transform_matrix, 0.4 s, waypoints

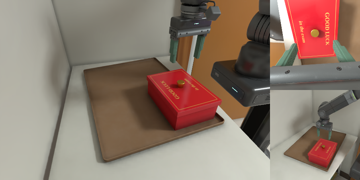R 424 70 207, 0 0 -100, 99 16 0, 80. Base. Camera 670 538 433, -14 -81 -58, -98 18 -2
matrix: -0.163 0.987 0.004 0.424 0.987 0.163 0.002 0.070 0.002 0.004 -1.000 0.207; gripper: 0.080
base: 0.000 0.000 0.000

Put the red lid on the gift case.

matrix: -0.163 0.987 0.002 0.424 0.987 0.163 0.002 0.071 0.001 0.002 -1.000 0.214
